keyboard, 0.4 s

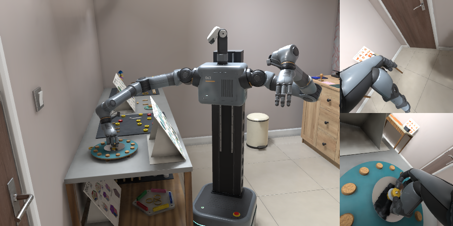R -361 696 1625, -1 100 0, 41 1 -91, 11, tips 17 27 107, 26 64 109, 6 44 72, -13 40 65. L 482 387 1337, 0 100 0, 39 0 92, 96, tips 17 13 122, 29 -106 123, 6 -107 125, -18 -107 121. Base. Camera 736, -2 30 95, 100 5 0

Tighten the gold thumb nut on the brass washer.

R> a2 w3 e31 x11 thumb 1 2 0 index 0 -3 0 middle 0 0 -4 ring 0 0 -4
